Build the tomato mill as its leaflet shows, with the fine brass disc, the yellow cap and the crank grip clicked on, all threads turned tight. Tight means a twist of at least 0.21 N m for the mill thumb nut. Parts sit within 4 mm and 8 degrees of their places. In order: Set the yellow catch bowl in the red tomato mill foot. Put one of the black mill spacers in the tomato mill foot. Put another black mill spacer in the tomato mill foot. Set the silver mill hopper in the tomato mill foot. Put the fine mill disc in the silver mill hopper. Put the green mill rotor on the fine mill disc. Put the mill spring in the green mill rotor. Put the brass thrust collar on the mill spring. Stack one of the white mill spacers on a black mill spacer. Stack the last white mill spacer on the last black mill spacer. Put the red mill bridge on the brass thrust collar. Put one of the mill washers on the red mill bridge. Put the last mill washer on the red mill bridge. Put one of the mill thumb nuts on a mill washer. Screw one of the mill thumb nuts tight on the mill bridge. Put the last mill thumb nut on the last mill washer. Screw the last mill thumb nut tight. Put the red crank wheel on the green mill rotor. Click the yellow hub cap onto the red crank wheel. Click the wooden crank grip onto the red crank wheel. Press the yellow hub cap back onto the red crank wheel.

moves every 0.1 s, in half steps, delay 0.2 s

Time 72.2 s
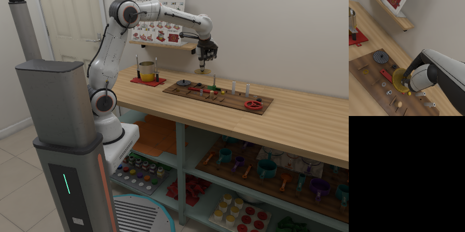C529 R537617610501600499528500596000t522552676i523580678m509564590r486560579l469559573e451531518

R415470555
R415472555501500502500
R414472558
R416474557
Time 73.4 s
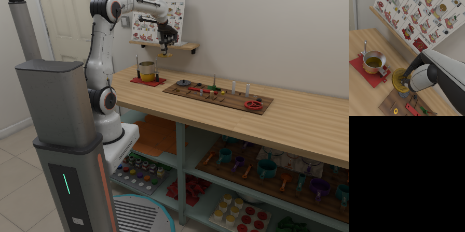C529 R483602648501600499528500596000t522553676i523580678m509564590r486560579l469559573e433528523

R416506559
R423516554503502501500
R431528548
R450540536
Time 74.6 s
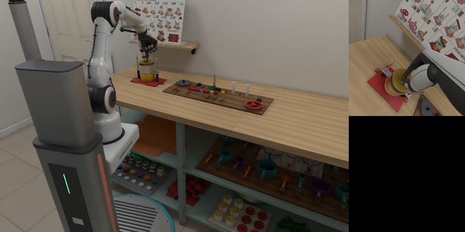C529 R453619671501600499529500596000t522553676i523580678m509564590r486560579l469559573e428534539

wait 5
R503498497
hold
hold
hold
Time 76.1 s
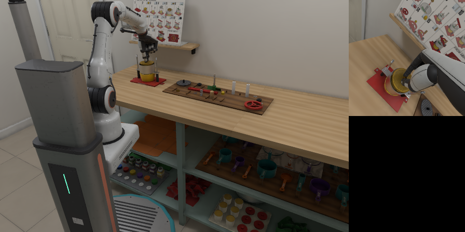C529 R454621670501600500529500596000t522553676i523580678m509564590r486560579l469559573e428534539

R501506497
hold
hold
hold
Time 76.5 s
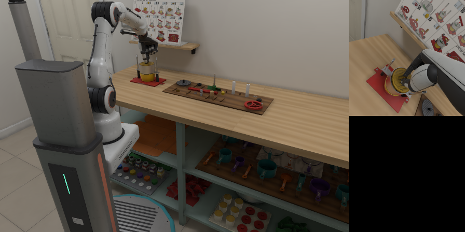C529 R454623670501600500529499596000t522553676i523580678m509564590r486560579l469559573e428534539

R501510497
R501524497
R501540497
R501544497
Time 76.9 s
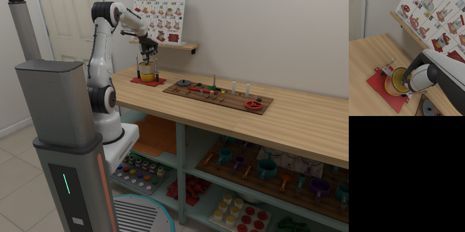C529 R454624670501600500529500596000t522553676i523580678m509564590r486560579l469559573e429535539

R501538497
R501528497
R499512498
hold
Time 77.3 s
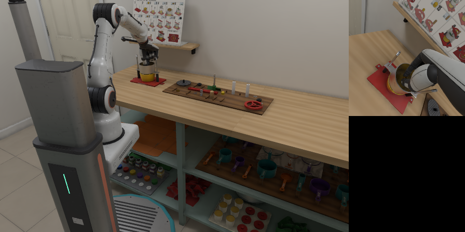C529 R454633670501600500529500596000t522553676i523580678m509564590r486560579l469559573e429536542

hold
R501500497
Rt502513496i502487496m500500499r500501500
Rt501504499i501496499m500500499
Rt500499500i500501500m500500501r500499500
Rt500499500i500501500m500500501r500499500
Rt500498500i500502500
Rt500498500i500502500
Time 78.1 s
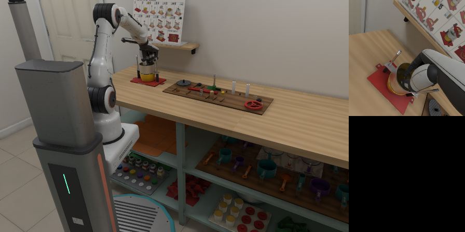C529 R454634670501600500529499596000t522551676i523581678m509564589r486560580l469560573e429536542

Rt500496500i499504500
Ri499505500
Rt500498500
hold
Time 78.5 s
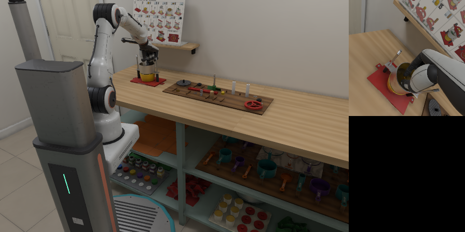C529 R454635670501600500529499596003t522549676i523583678m509564590r486560580l469559573e429536542

Ri499502500
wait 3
R501496497
R501484497
R499468498i500499500m500499501r500500501l500499501
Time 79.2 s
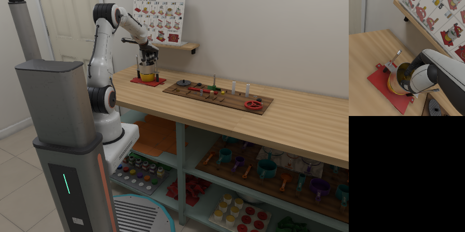C529 R454635670501600500529499596007t522547676i522587678m509564590r486560580l469559573e429536542

R499452498t500499500m500500503r500500505l501497504
R499442498i500500501m500496507r500499505l500498504
R500442500m500496508r500498510l501498507
R499452498m499499509
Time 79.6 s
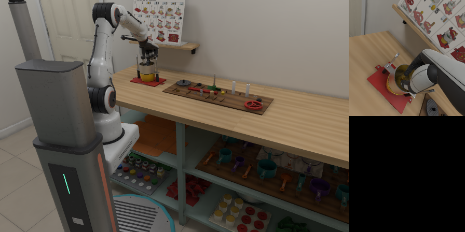C529 R454629670501600500529499596007t522547676i522587678m509564591r486559581l469558574e429535540

R501474497i500500499m499501507r499499506l501500504
Rm499502505r499500503l500500502
Rm500500503r500500503l500500502
Rm500500502r500500502l500500502
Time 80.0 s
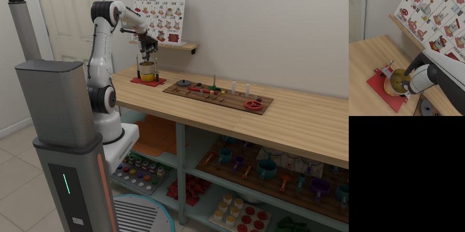C529 R454620670501600500529499596007t521546676i522587679m509561601r486557591l469556581e428534538

Rm500500502
Rt500493502i499509503
Rt499475504i498525504l501500501
Rt500457503i498548501
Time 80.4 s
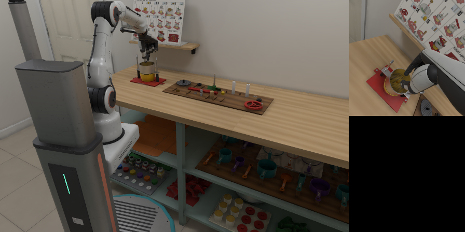C529 R454620670501600500529499596007t522546676i522588678m509561605r486557594l469556583e428534539

Rt500452498i499548496l501499501
Rt501463495i501535494
Rt500478495
hold
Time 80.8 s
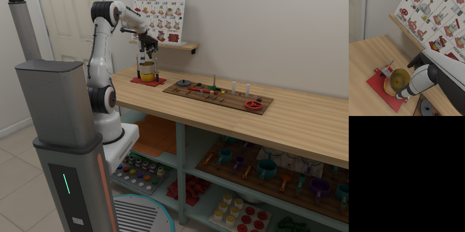C529 R454620670501600500529499596080t521499679i520639679m509562606r486557594l470556584e428534539

hold
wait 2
R507490495t500502501i500491502
R516484491t500508502i500486502
R532484482t500512501i500483501
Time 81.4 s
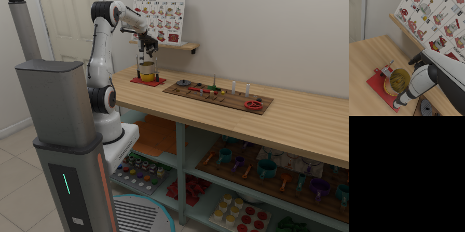C529 R454620670501600500529499596100t521484675i521648676m509562606r486557594l470556584e428534539

R547488473501498502500t500514501i500488500
R564492466i500489500
R573496463501498502500i500487500
R576498459501498502500t500502498i500488500
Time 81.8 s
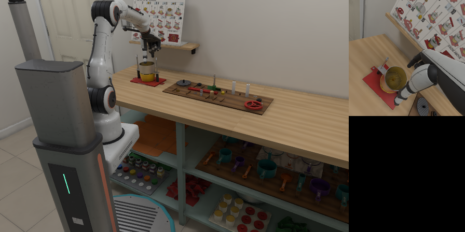C529 R460617667501600500528499596079t521495678i522630678m509562606r486557594l470556584e430533536

R576496459501498502500t500508500i500488497
R576500459499498503500t500511500i500488488
R574502460499496503500t500511500i501488481
R575502462t500510499i502489482
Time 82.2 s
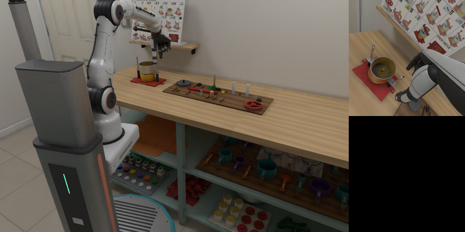C529 R476616659500600501526499596064t521503677i522615677m509562606r486557594l470556584e435532532

R576502459501498502500t500509499i502490490
R576504459t500510495i501490497
R574504460501498502500t501511488i501493500
R574504460t502512479i501495500
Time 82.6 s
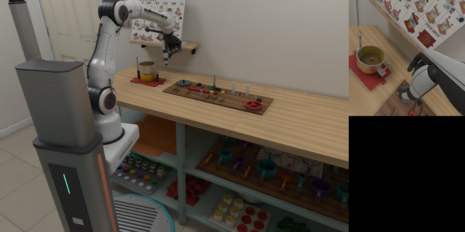C529 R492617651498600501524500597042t521517676i523599657m509562606r486557594l470556584e440532530

R577502461500498500500t502511483i501495500
R576504459498498501500t501509490
R574506460499498503500t501509498
R574506460501498502500t501507499
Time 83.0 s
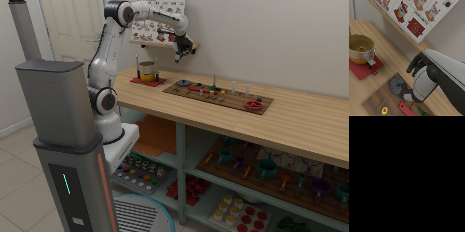C529 R508618643497600501523499597023t523532657i525591657m509561606r486557594l470556584e446533529

R576506459501498502500t501505500
R574506460500498500500t500503500
R575508462500498500500t500503500
R572508461501498502500t500500499i500498499
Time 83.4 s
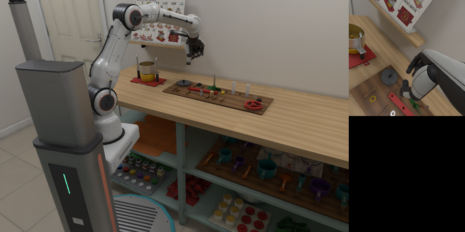C529 R525620634495600501521500598013t525541655i525589657m509561606r486557594l470556584e454537529

R574510460501498502500t500502498i500496498m500500497r500500498l500500498
R574510460500498500500t500500499i500499500m500501500r501500500l500500501
R572512461500498500500t500502501i500501501r500500501l500500501
R567512463501498502500t500501501m500500502r500500501
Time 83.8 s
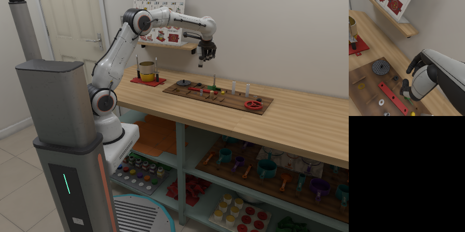C529 R541622626493600501519500598010t525543654i525587656m509561605r486557593l470556584e464542529

R558514469m500500501
R545514477500498500500
R526514485
R510508493
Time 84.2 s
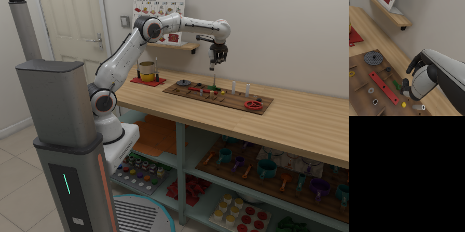C529 R556625619492600501518500598009t525545655i525589657m509562605r486557594l470555585e474550529

hold
hold
hold
hold
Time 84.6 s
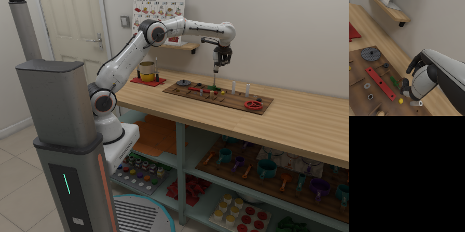C529 R560628617492600501517500599009t525545655i525589657m509562605r486557594l470555585e477553530

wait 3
R497496497
R495496498
hold
R496498500
hold
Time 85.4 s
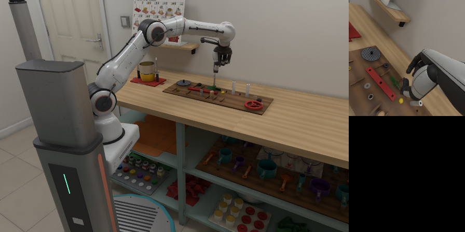C529 R559627617492600501517500599009t525545655i525589657m509562605r486557594l470555585e477552529

hold
R497512499
R498530501498502501500
R496540502
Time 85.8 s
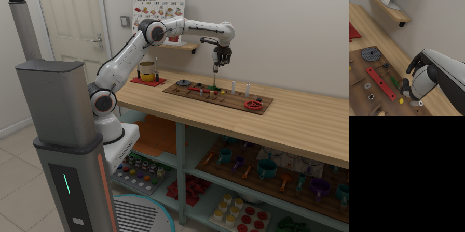C529 R559628617492600501517500599009t525545655i525589657m509562605r486557594l470555585e476552530

R497540499
R497538497
R499540498
R497536499
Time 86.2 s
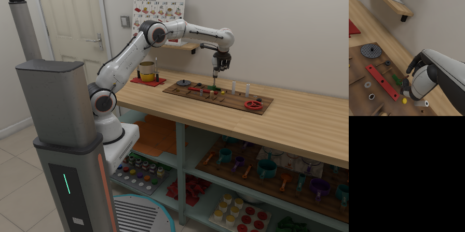C529 R559637617492600500518501598009t525545655i525589657m509562605r486557594l470555585e477554531

R497532499
R497514499
hold
hold
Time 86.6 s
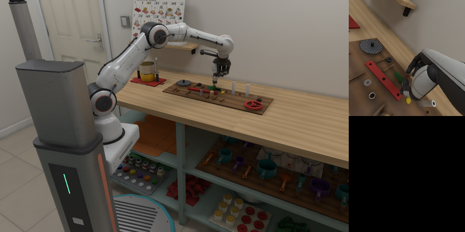C529 R559644617491600500518501598009t525545655i525589657m509562605r486557594l470555585e479555531

hold
Rt500503500i500497500
Rt500505500i500494500
hold
Rt500503500i501494499
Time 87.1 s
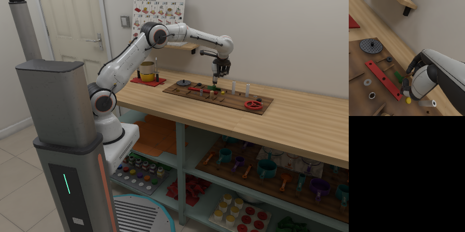C529 R559644617492600500518501598007t525546655i525587657m509562605r486557594l470555585e479555531

Rt500502500i501494499
Rt500502500i501494500
Rt499503500i500495500
Rt500499500i500500499
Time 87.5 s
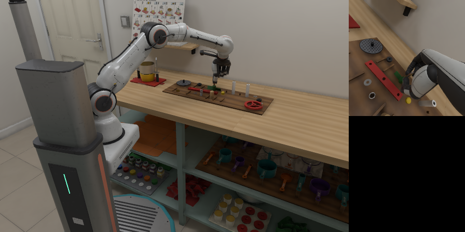C529 R559644617492600500518501598000t525550655i526580657m509562605r486557594l470555585e479555531

Rt500502498i500498498m500500498r500500498l501500498
Rt501504497i501496497m500499495r500500496l501500496
Rt501506497i501495497r500500496
R497498499t501505498i501496498m500500495r500500496l501501496
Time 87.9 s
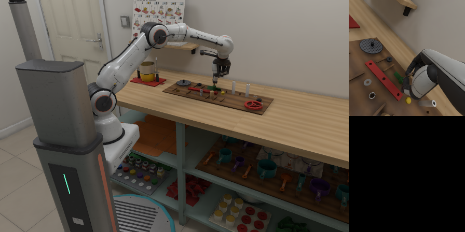C529 R559644617492600500518501598000t524550654i526579656m509562605r486557593l470556584e479555531

Rt501505498i501495498m500500495r500500496l501501496
Rr500500496
Rm500500496r500501496l500501497
R499494498m500500496r500501496l500501497
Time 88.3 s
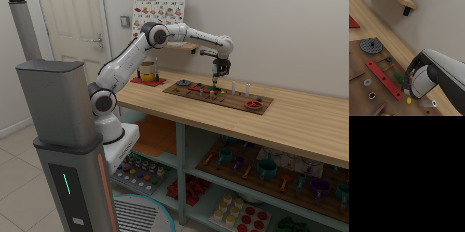C529 R559644617492600500518501598000t525552654i527578656m509561598r486557587l470557579e479555531

R499476498
R495456498m500500496r499501496l500501497
R480444493
R459442489m500501497r499501497l500501498
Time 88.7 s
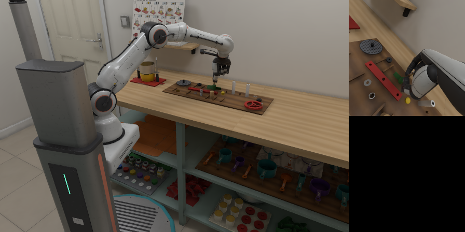C529 R559642617492600500518501598000t525551654i527578656m509561593r487558583l470558575e478555531

R433444485500498500500t501505499m500502498r500502498l500501498
R413448485
R399452486
R393456489m500501499r499502499
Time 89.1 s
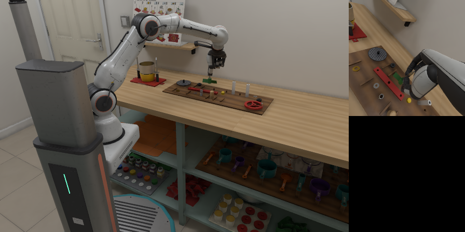C529 R549630615492600501517500598000t525552654i527578656m509563590r486559580l469559573e471546527

R391462494498498501500
R392464500
R392466506
R394470512499498503500
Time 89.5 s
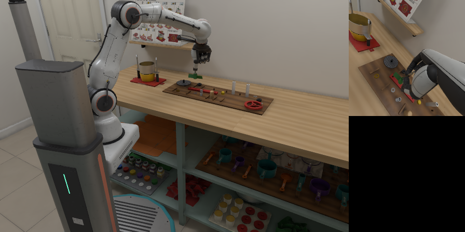C529 R526622613493600501517500599000t525552654i527578656m509564589r485561579l469559572e454533520

R393472519
R393472525
R397474533498498501500
R398476541501496502500
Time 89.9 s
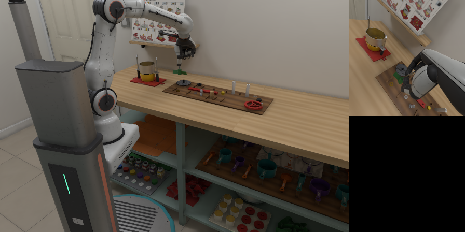C529 R504616616493600501516500599000t525552654i527578656m509564589r485561579l469559572e439526513

R405480547
R406480555501498502500
R413484563
R419486571
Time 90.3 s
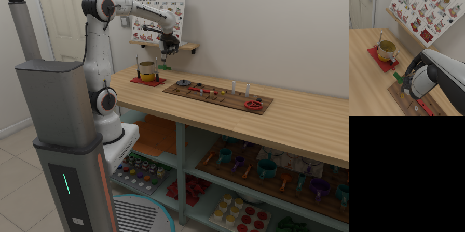C529 R483611626493600500515501599000t525552654i527578656m509564589r485561579l469559572e431524510

R429490578501498502500
R432492585
R442498589
R448502593
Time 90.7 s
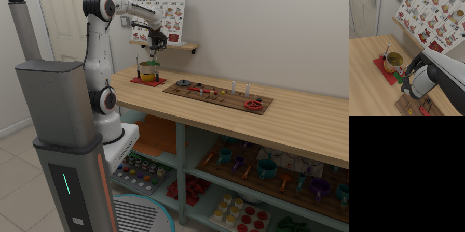C529 R466609642492600500514501599000t525552654i527578656m509564589r485561579l469559572e430525516

R458508596503498501500
R470514589
R484522565
R492526542
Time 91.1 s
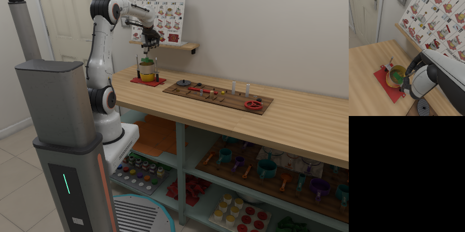C529 R455610662492600499512502599000t525552654i527578656m509564589r485561579l469559572e431530531

R500516520
R504504505504500498500
hold
hold
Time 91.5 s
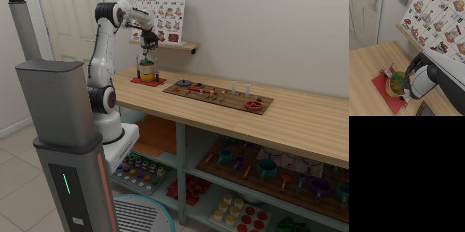C529 R453614671492600499512502599000t525552654i527578656m509564589r485561579l469559572e432535540

hold
R501498497
hold
hold
hold
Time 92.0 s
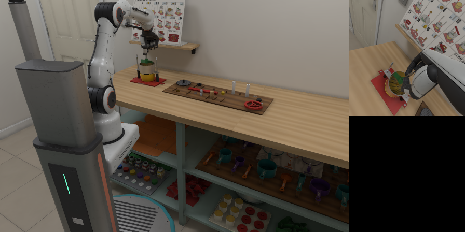C529 R454614671493600500512500599000t525552654i527578656m509564589r485561579l469559572e432535539

hold
R503498497
hold
R503498497
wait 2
R499500498501504502500
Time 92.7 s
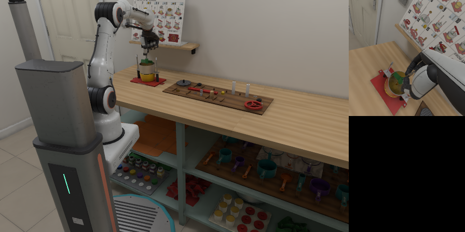C529 R454614671493600500512500599000t525552654i527578656m509564589r485561579l469559572e432535539

R501500497503510501500
R501500497502512499500
R501500497502510499500
R501502497502510499500
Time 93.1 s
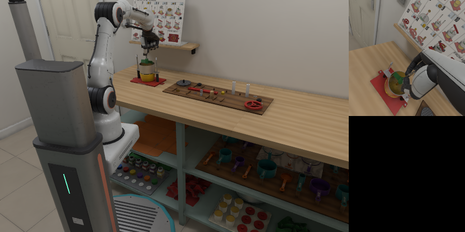C529 R454615671492600501516500599000t525552654i527578656m509564589r485561579l469559572e432535539

R501500497502510499500
hold
hold
hold
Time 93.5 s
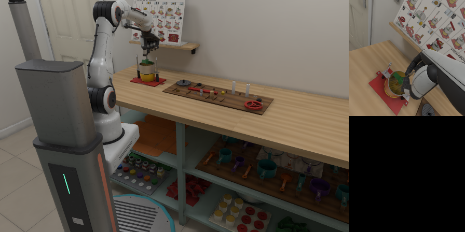C529 R454615671492600503524499597000t525552654i527578656m509564589r485561579l469559572e431534537

hold
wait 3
R501502497
R500506496
R500510496502502499500
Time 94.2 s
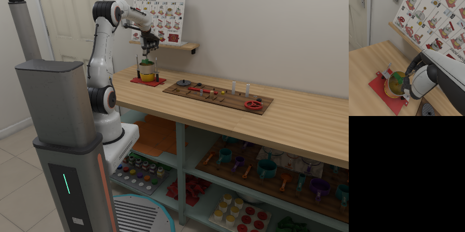C529 R454615671493600504524498597000t525552654i527578656m509564589r485561579l469559572e431534537

R499508498
R499508498
R501508497
R501510497t502506498
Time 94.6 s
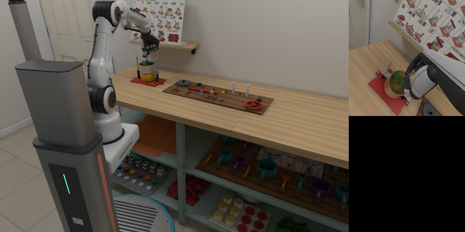C529 R454617671493600504525498597000t525552654i527578656m509564589r485561579l469559572e430534537

R501510497
R501510497
R501508497
R499508498
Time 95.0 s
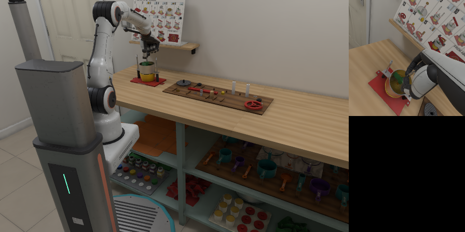C529 R454620671493600504525498597000t525552654i527578656m509564589r485561579l469559572e431534538

R499508498
R499510498
R501510497
R501506497
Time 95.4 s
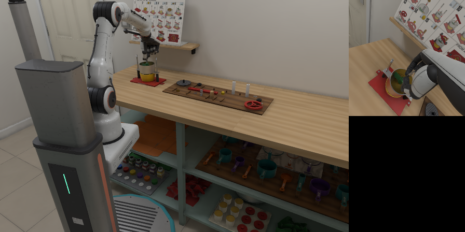C529 R454622671493600504525498597000t525552654i527578656m509564589r485561579l469559572e431534538

hold
hold
R501506497
R501514497
R499520498
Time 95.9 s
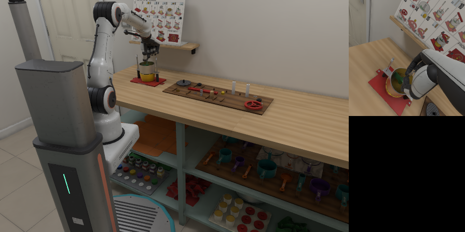C529 R454624671493600504525498597000t525552654i527578656m509564589r485561579l469559572e431534539

R499516498
hold
R501502497
R501502497
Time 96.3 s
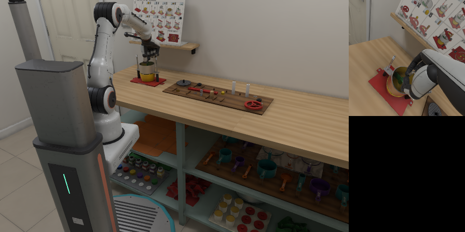C529 R454627671493600504525498597000t525552654i527578656m509564589r485561579l469559572e431535540

hold
R501498497
hold
hold
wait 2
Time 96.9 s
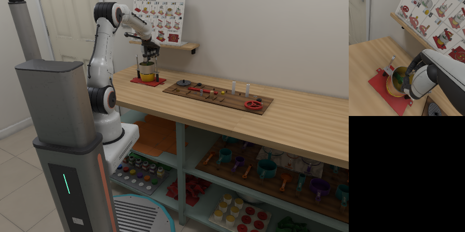C529 R454627671493600504525498597000t525552654i527578656m509564589r485561579l469559572e431535539

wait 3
Rt501505498
Rt500502499i500498499
R499502498t500499500i500500501r501500500l499500500
Ri500501500
Rt500498500i500502500
Rt500498500i500503499
Rt500497500i499504500
Rt500492500i499510500m500498507r499497504l502498503
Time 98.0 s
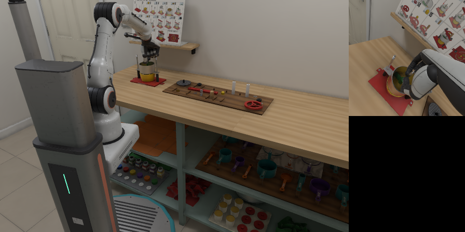C529 R454628671493600504525498597001t525550654i527580656m509564589r486561579l468559572e431535540

Ri498509500m500499508r499497509l501499504
Rt500496500m500499508r499498507l501499506
Rt499499500i499502500m500500509r500499504l501499504
Rm500500508r500500503l502497505
